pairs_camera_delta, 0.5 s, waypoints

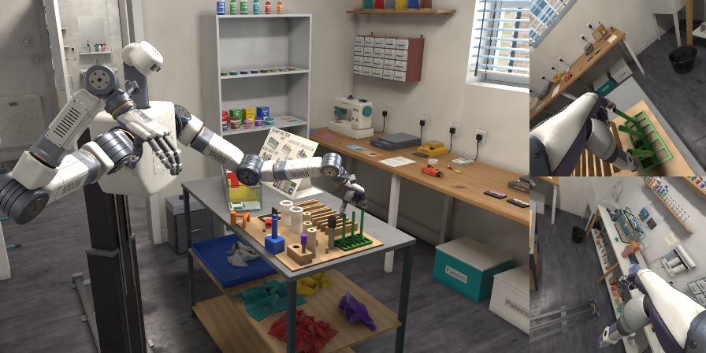R -260 -25 1133, 1 95 33, 97 8 -25, 96, tips 15 -12 123, 21 106 124, 4 106 125, -13 107 122, -28 104 102. L 340 132 1829, 1 95 32, -88 16 -46, 71, tips 16 12 123, 15 -104 124, 6 -43 74, -10 -40 66, -21 -39 60. Base. Camera 869, -1 -95 -33

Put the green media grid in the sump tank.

R: position x=+0 y=+0 z=+0 | L: position x=+0 y=+7 z=+1 grip=+1 thumb thumb_x=+0 thumb_y=+0 thumb_z=+0 index index_x=+0 index_y=-3 index_z=-1 middle middle_x=+0 middle_y=+0 middle_z=+0 ring ring_x=+0 ring_y=+0 ring_z=-1 little little_x=+1 little_y=+0 little_z=-1 | base forward=+0 left=+0 turn_left=+0.0
